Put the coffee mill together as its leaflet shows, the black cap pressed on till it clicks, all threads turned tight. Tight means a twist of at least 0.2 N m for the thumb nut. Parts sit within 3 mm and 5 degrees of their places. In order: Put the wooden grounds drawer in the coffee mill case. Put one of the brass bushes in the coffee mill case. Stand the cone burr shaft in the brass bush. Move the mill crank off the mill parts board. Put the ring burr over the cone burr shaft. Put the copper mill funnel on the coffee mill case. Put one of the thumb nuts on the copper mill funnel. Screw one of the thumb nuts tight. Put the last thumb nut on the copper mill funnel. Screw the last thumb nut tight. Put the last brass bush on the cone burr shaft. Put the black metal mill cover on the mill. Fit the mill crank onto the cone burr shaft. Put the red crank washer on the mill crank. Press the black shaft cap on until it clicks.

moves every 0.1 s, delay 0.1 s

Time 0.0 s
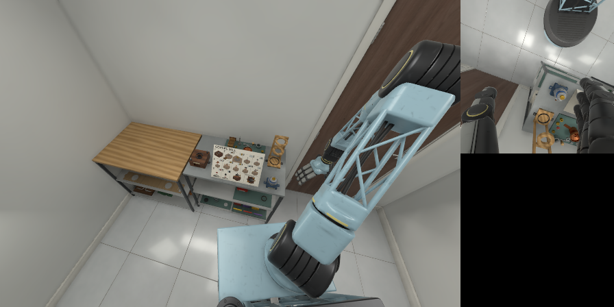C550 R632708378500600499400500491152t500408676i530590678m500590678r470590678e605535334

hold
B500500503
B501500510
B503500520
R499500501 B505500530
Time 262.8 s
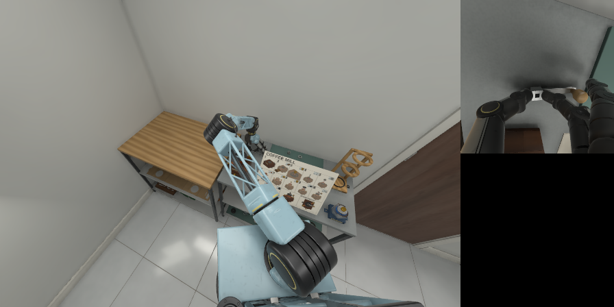C550 R548736461516599495595483472015t500480675i530599675m500518677r470598675e492609375

Rt500515494i500499500m500477490
Rt500494503i500526482m500512506r500528481
Ri500524483
Rt500494503i500521485
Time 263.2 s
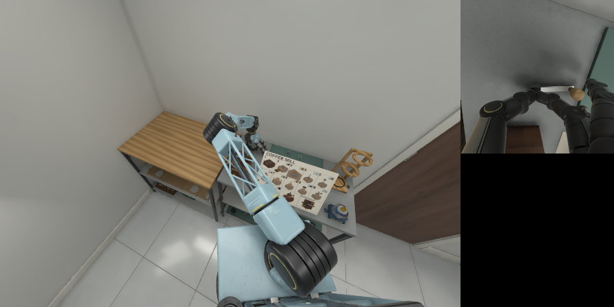C550 R548735461516599495595483472000t500486673i530603672m500506673r470601674e491608375

Ri500508493
hold
R500499500t500497500m500503500
R500496500t500493500i500503497m500507500
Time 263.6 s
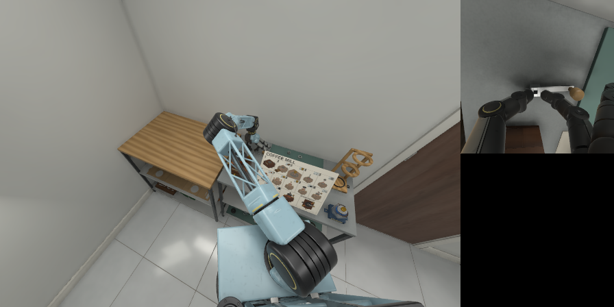C550 R548735461516599495595483472012t500481675i530623659m500517678r470624657e491609375

R501491500t500490500m500510500
R502481499t500489500m500510500
R506476498500500501500m500507500
R517479495501500503500
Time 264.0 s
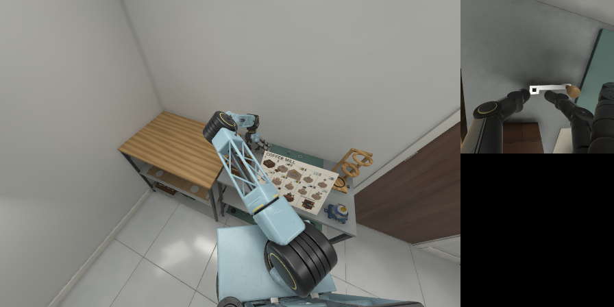C550 R548730461516599495595483472030t500473676i530622660m500526678r470624657e491605374

R529486491501499505500i500504496
R535493490501499506500e524482507
R535497490502499505500
R530499490502499505500
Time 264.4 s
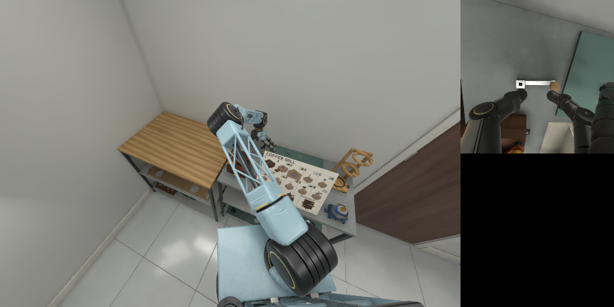C550 R558724458510599497596490473038t500468675i530622659m500529678r470624657e498596376

R524499492501500504500
R515501496
R506503498500500501500
hold
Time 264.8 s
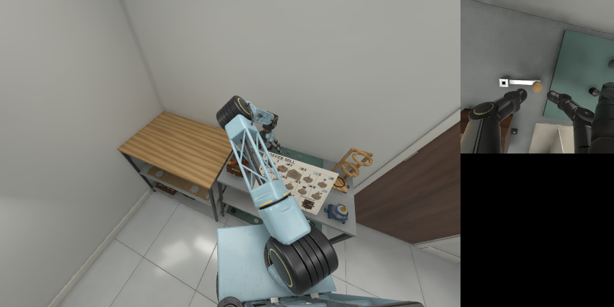C550 R568724455504600499596496473038t500468675i530622659m500529678r470624657e506592379

hold
hold
hold
hold
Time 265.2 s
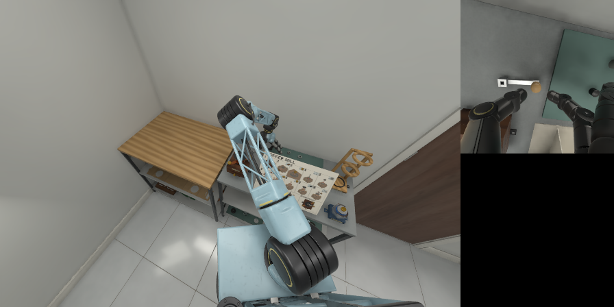C550 R569724455504600499596496473038t500468675i530622659m500529678r470624657e507592379

hold
R500502500
R500505500
R500512500
R500517501
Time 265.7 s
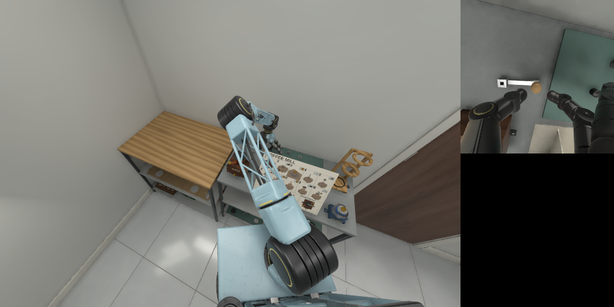C550 R569725455504600499596496473038t500468675i530622659m500529678r470624657e508592379

R500518501
R500516500e499513503
R500511499e498510502
R499506500e500504501
